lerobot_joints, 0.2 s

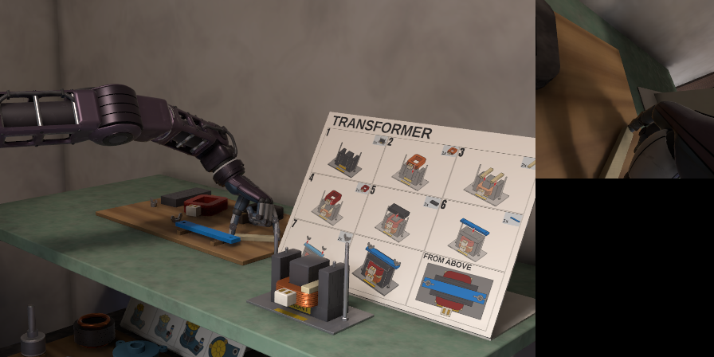R joints 93 9 -124 45 76 -73 78, 663 -168 19, -16 -20 -97, 78 -63 0, 54, tips 12 -6 104, 12 83 105, 5 37 62, -8 34 55, -18 33 50. Torso joints 582. Base. Camera -58 -1426 454, 50 84 -22, 86 -51 1
{"j1.pos": 93.3, "j2.pos": 8.6, "j3.pos": -124.3, "j4.pos": 45.1, "j5.pos": 75.7, "j6.pos": -73.0, "j7.pos": 78.5, "grip.pos": 66, "thumb_x.pos": 12.4, "thumb_y.pos": -6.0, "thumb_z.pos": 104.2, "index_x.pos": 12.3, "index_y.pos": 83.5, "index_z.pos": 104.9, "middle_x.pos": 5.0, "middle_y.pos": 36.9, "middle_z.pos": 62.1, "ring_x.pos": -8.4, "ring_y.pos": 34.0, "ring_z.pos": 55.3, "little_x.pos": -18.3, "little_y.pos": 32.9, "little_z.pos": 50.0, "t1.pos": 581.9, "forward.pos": 0.0, "left.pos": 0.0, "turn_left.pos": 0.0}

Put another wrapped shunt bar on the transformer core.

{"j1.pos": 93.3, "j2.pos": 8.5, "j3.pos": -124.3, "j4.pos": 45.0, "j5.pos": 75.7, "j6.pos": -73.0, "j7.pos": 78.5, "grip.pos": 47, "thumb_x.pos": 12.9, "thumb_y.pos": 12.1, "thumb_z.pos": 106.1, "index_x.pos": 13.3, "index_y.pos": 65.6, "index_z.pos": 106.7, "middle_x.pos": 5.0, "middle_y.pos": 36.9, "middle_z.pos": 59.7, "ring_x.pos": -8.4, "ring_y.pos": 34.0, "ring_z.pos": 53.4, "little_x.pos": -17.3, "little_y.pos": 32.9, "little_z.pos": 48.1, "t1.pos": 581.8, "forward.pos": 0.0, "left.pos": 0.0, "turn_left.pos": 0.0}
